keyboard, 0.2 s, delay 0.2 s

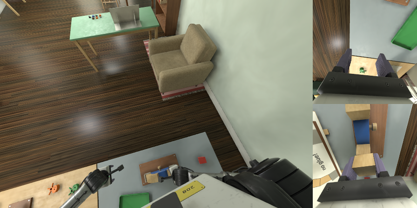R 107 826 -137, -15 99 -6, -37 0 93, 43. L -290 779 -133, 0 100 0, 26 0 -97, 64. Base. Camera 1008, 0 91 41, 100 0 0

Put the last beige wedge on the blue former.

R> a6 f11 s2 x10
